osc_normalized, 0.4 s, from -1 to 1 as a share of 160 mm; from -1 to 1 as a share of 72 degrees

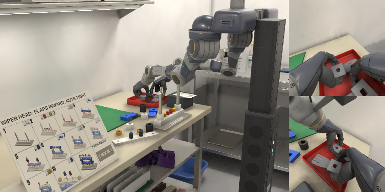R 572 -241 924, -12 35 -93, 95 32 0, 38, tips 16 19 125, 24 72 125, 6 72 125, -10 43 56, -22 42 50. L 644 -189 924, 2 -37 -93, -100 -5 0, 38, tips 14 -19 124, 24 -73 126, 6 -73 125, -10 -43 56, -22 -41 51. Base. Camera -488 1476 1509, 54 -80 -28, -83 -56 0

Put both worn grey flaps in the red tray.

[0.001, -0.005, -0.116, 0.000, 0.000, 0.000, 0.51, 0.000, 0.000, 0.000, 0.000, 0.000, 0.000, 0.000, 0.000, 0.000, 0.000, 0.000, 0.000, 0.000, 0.000, 0.000, 0.007, -0.002, -0.114, 0.000, 0.000, 0.000, 0.51, 0.014, 0.001, 0.001, 0.000, 0.000, 0.000, 0.000, 0.000, 0.000, 0.000, 0.000, 0.000, 0.000, 0.000, 0.000, 0.000, 0.000, 0.000]
